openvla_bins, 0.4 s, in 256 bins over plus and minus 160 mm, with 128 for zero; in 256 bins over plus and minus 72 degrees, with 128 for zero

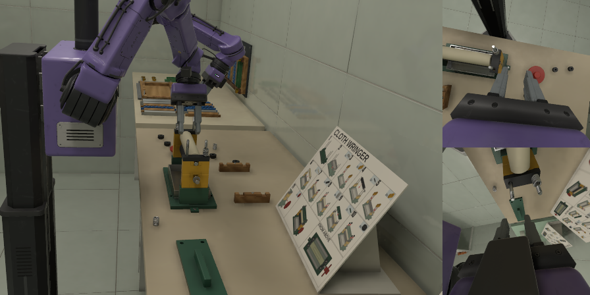R -86 -50 1253, 4 98 -20, 98 0 20, 35. L -84 -165 1585, -58 80 15, -19 -32 93, 35. Base. Camera 605, 8 -94 -32

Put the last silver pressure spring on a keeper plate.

102 185 115 128 128 129 127 145 155 194 128 128 128 120 128 128 128
